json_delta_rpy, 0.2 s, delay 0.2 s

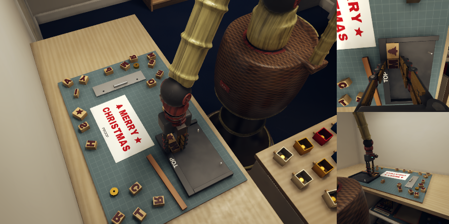R 553 159 52, 0 0 -100, -100 8 0, 40. Base. Camera 821 562 887, -31 -51 -80, -86 52 0

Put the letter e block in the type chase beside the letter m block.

{"arm": {"position": {"x": 0.6, "y": -0.2, "z": 10.4}, "rotation": {"roll": 0.2, "pitch": -0.1, "yaw": 0.0}}}
